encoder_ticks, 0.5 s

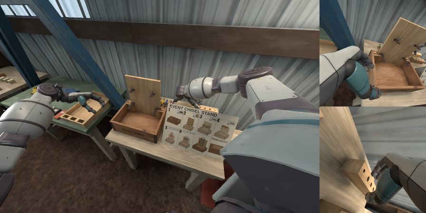R joints 84 64 -107 79 -135 94 -113, 528 -716 68, -69 -35 -63, 52 -84 -11, 57, tips 21 20 153, 29 97 155, 5 97 155. L joints 70 22 -47 59 97 -82 1, 775 35 234, -63 -44 -64, -71 67 23, 69, tips 21 -14 153, 30 -103 155, 6 -103 154. Torso joints 551. Base. Head -32 44. Camera 122 -44 735, 61 -38 -69, -53 -85 0
2999,2771,831,2948,512,3120,761,57,21,20,153,29,97,155,5,97,155,2849,2300,1508,2714,3154,1113,2063,69,21,-14,153,30,-103,155,6,-103,154,551,0,0,2048,1683,2547

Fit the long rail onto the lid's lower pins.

2967,2767,825,2927,507,3083,778,57,21,20,153,29,96,155,5,96,155,2849,2300,1508,2713,3155,1113,2063,69,21,-13,153,30,-103,155,6,-102,154,551,0,0,2048,1683,2547
